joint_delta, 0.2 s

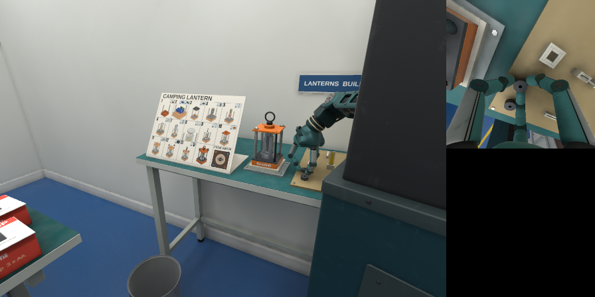R joints -48 13 68 38 -63 108, 303 334 16, 0 0 -100, 29 -96 0, 25, tips 0 -21 152, 18 10 152, -18 10 152. Torso joints 824. Base. Camera -408 41 370, 66 66 -35, 70 -72 -2

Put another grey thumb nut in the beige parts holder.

R500490554488466529513t500492500i508504500m493504500 B500500500
